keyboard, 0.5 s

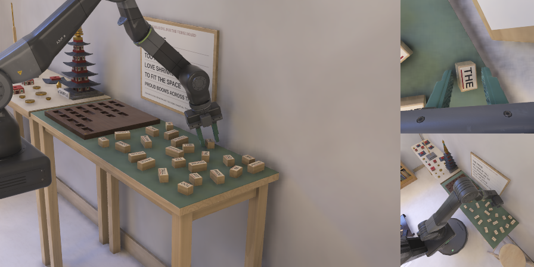R 47 560 1498, 24 95 20, 93 -28 22, 39. Base. Camera 1324, 1 34 94, 100 -3 0

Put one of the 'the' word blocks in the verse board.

> x29
